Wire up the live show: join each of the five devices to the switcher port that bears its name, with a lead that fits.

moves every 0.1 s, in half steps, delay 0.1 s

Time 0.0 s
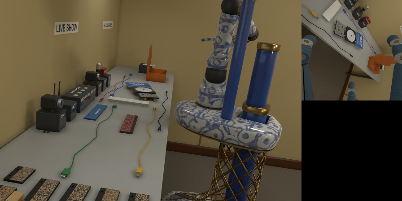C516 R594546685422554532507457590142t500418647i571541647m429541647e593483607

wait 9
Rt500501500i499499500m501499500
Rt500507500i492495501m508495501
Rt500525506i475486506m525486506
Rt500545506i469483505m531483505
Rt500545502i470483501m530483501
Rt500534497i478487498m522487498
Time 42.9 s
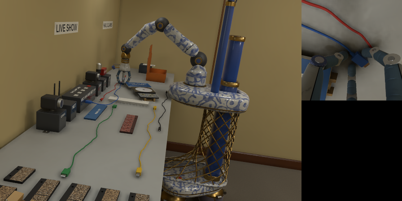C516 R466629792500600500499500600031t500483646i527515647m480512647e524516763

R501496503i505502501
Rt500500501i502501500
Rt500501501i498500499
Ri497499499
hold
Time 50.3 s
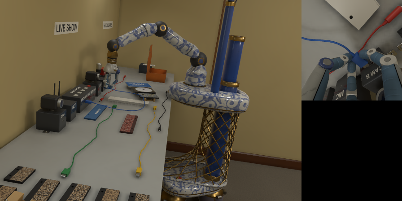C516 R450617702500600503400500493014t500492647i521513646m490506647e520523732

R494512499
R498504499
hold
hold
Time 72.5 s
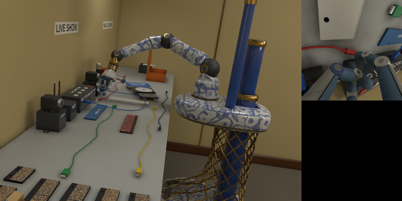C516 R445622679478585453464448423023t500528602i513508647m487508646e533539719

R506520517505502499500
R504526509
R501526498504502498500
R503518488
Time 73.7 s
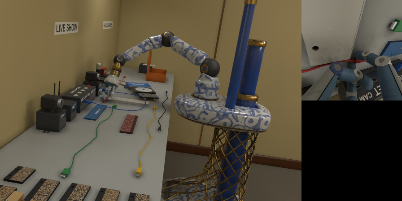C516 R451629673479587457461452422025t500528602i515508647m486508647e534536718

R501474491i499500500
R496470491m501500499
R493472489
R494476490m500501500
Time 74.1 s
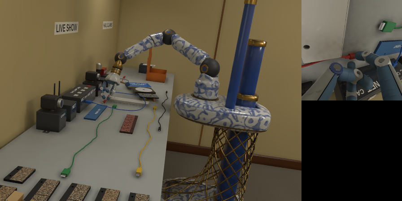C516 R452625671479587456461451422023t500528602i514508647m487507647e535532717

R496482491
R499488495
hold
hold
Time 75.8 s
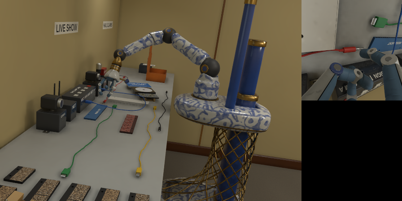C516 R451620669480588456465452420039t500528602i523513647m477513647e534530715

R495492504505472499500
R494492506505472499500
R494492506505472499500
R496494502505476499500
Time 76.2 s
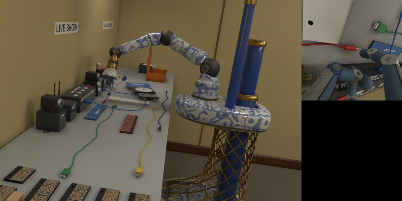C516 R450618670490589456480455413039t500528602i523513647m477513647e531534714

R496494502504482500500
hold
hold
hold
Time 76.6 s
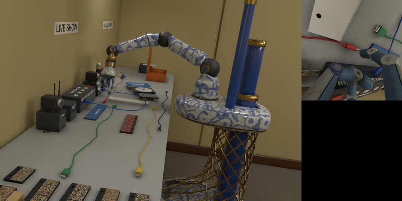C516 R450618671495591458490458410039t500528602i523513647m477513647e529536712

R501522498
R501542498501500498500
R501548498
R501544498e492528505
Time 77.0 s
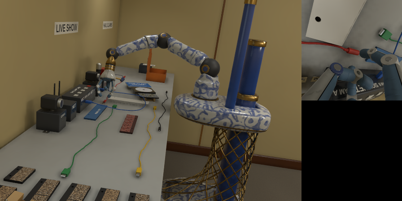C516 R450623671496591458490458410039t500528602i523513647m477513647e528538711

R500534500
R500524500
R500512500
hold
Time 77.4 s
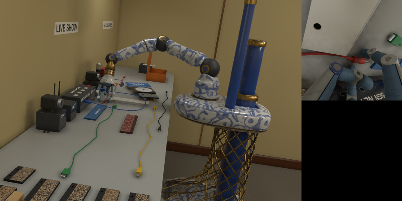C516 R450630670495591458490458410039t500528602i523513647m477514647e526543712

Rm500499500
hold
Ri500499500m500498500
R501498498i500498500m500497500
R503494499
Ri500499500m500497500
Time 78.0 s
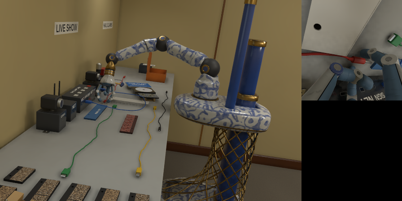C516 R450630670495591458490458410038t500528602i523513647m477513647e526543712

R500496500i500501500m501500500
Rm500502500
hold
hold
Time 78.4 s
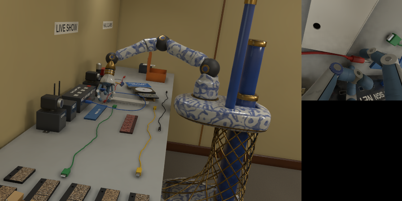C516 R450629670496591458490458410038t500528602i523513647m477512646e526543712

Ri487493500m513493500
hold
hold
Rm506497499
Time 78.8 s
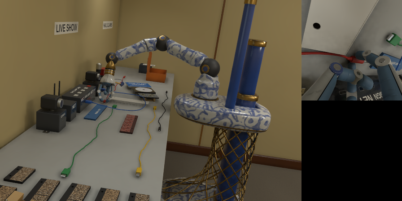C516 R450629670495591458490458410024t500528602i514508647m487508647e526543712

Ri494497498m507496498
Ri492496497m509495497
Ri489495496m511494496
Ri487496495m512494494
Ri485496494m513495493
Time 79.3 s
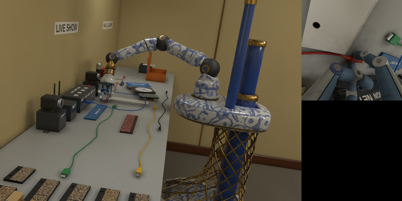C516 R450629670495591458490458410020t500528602i512505648m488505648e526542712

Ri484497492m514496491
Ri483498491m515497491
hold
R500500500
R500490500
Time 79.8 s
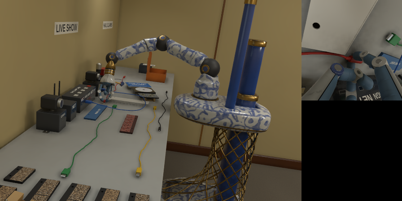C516 R450629670496591458490458410020t500528602i511505647m488505647e526543712

R500478500
R500464500
R500460500
R500472500
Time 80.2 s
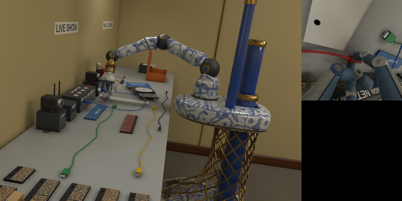C516 R450625670495591458490458410020t500528602i511505647m488505646e527540712

hold
R500498500
hold
R501496498
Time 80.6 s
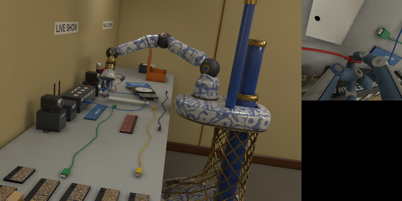C516 R450621670496591458490458410020t500528602i511505647m488504646e528538712

R502478497500502500500
R506456490500506500500
R516432472500516500500
R525416457500524500500
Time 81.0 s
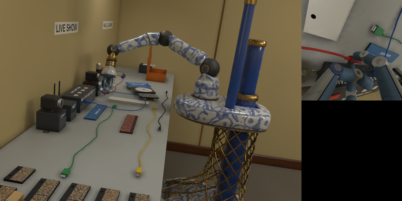C516 R451615669494591459487458410020t500528602i511505647m488504646e529535711

R533410445500528500500
R535412441500528500500
R536414440498528499500
R535414437498528499500
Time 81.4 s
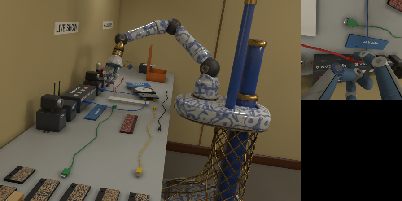C516 R458594655484591461466458416020t500528602i511505647m488504646e541512705

R535416437499528497500
R536416435501528498500e550436451
R535416437500528500500
R535416437498528499500
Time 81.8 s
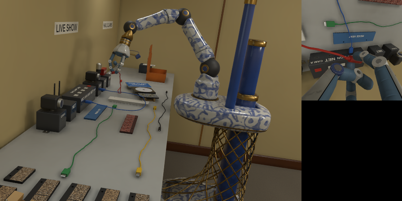C516 R464578643477591465451458423020t500528602i511505647m488504646e549501697

R534416434498528499500
R534418434500528500500
R533418436500528500500
R533418436500528500500
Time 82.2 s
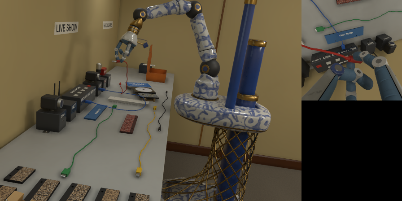C516 R472560629470591470436458436020t500528602i511505647m488504646e561490683

R531422428500528500500
R525438426500528500500
R501496443500530500500
R476556465500530500500
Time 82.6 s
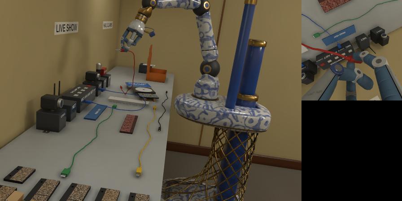C516 R477547613464591478422458453020t500528602i511505647m488504646e568486671

R462590489498528499500
R461600507499528502500
R461604514499530502500
R460604516500530500500
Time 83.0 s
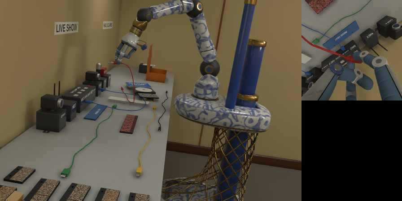C516 R470565613461591485415458468020t500528602i511505647m488504646e560489669

R459604518500530500500
R461604519501530503500e444534481
R462604517501530503500e443540475
R459604518500530500500
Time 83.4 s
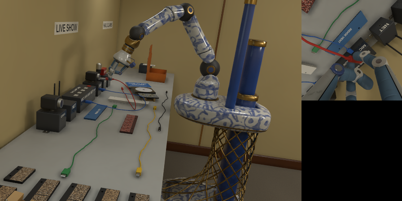C516 R460589617458591495410458491020t500528602i511505647m488504646e545497664

R459604518500528500500
R460600516501528503500
R469582514501522503500
R478558510500514500500
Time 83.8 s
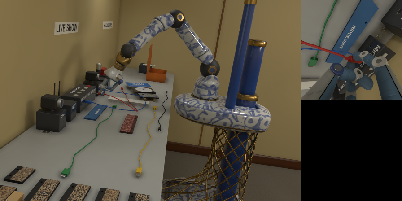C516 R452607619458591503410458507020t500528602i511505647m488504646e536505657

R488530509
R495510504
hold
hold
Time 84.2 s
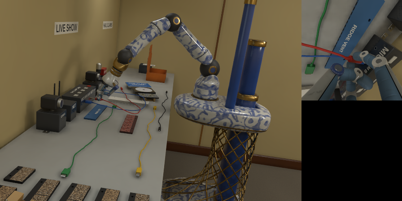C516 R450613621458591504410458510020t500528602i511505647m488504646e532510655

R497508494
R491516483501498503500
R487522478
R485522477500496500500
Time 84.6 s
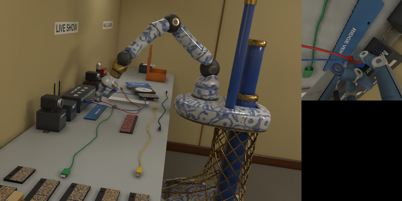C516 R449615618457590504410457510020t500528602i511505647m488504646e531511653

R485522477500496500500
R483520481
R485512486
R488506493
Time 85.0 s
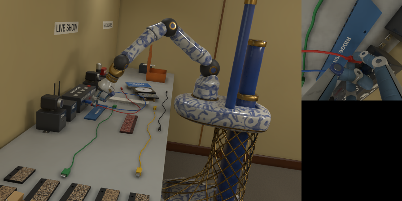C516 R445620614457590504410457508020t500528602i511505647m488504646e527517650

R492502498499498502500
hold
hold
hold
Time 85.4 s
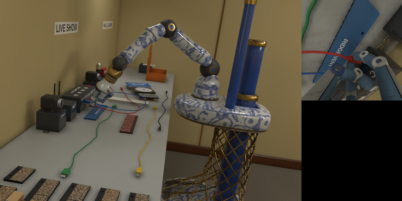C516 R444621614457590503410457507020t500528602i511505647m488504646e526518650

R497498501
R495498501
R492498502
R490498501
R490500501
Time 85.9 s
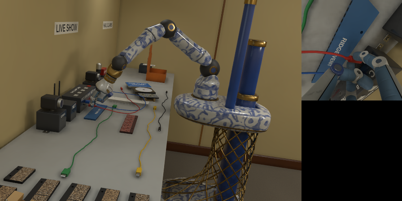C516 R443620614457590503410457507020t500528602i511505647m488504646e526519650

R488500500
R487500502
R487500502
hold
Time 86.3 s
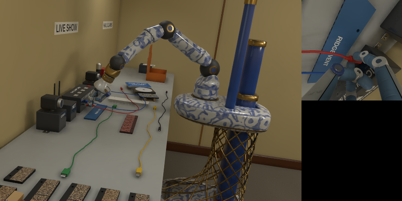C516 R440620614457590503410457507020t500528602i511505647m488504646e525520650

hold
hold
R489498503
R482498503
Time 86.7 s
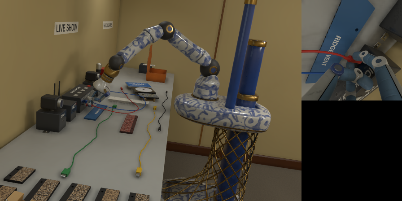C516 R440620614457590503410457507019t500528602i511504646m488504646e524521650

R479500504
R476500505
R477502503
R477502503
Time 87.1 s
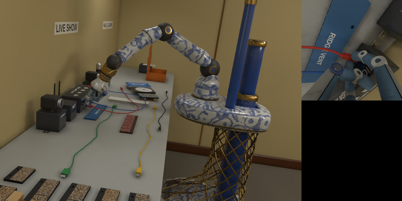C516 R436620615457590503410457507017t500528602i510502645m489500645e523523651

R483502501
hold
hold
hold
